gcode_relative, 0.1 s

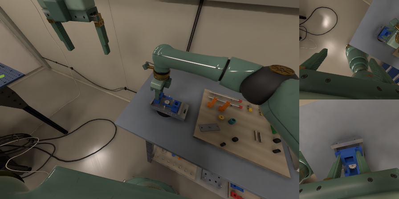R 526 36 98, 0 0 -100, 97 -26 0, 36. L 444 259 358, 0 0 -100, 0 -100 0, 110. Base. Camera 162 15 515, 61 12 -78, 19 -98 0

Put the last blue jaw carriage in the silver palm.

T1 G91 G1 X0.1 Y-0.2 Z-3.0 A-0.1 B0.5 C0.0 S25.6
